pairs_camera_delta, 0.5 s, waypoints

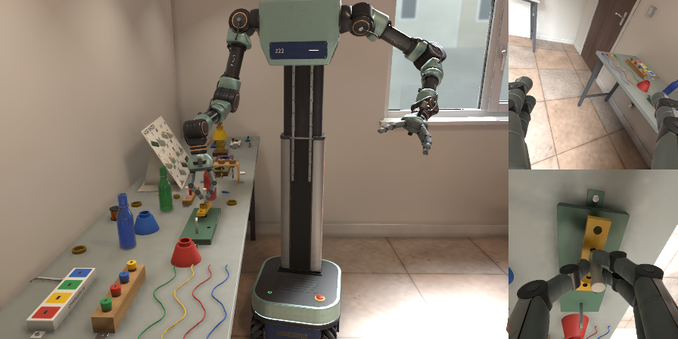R -178 90 1435, 12 99 8, 98 -13 12, 3, tips 0 -11 145, 12 7 146, -12 10 146. L 475 -96 1272, -55 51 -66, -83 -42 37, 126, tips 0 75 145, 12 -74 147, -12 -74 147. Base. Camera 577, -2 -96 -28

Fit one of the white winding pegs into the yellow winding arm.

R: position x=+0 y=+7 z=+3 rotation rx=+0.0 ry=+0.0 rz=+0.1 grip=-3 thumb thumb_x=+0 thumb_y=+8 thumb_z=-3 index index_x=+0 index_y=-8 index_z=-4 middle middle_x=+0 middle_y=-6 middle_z=-2 | L: position x=+0 y=+0 z=+0
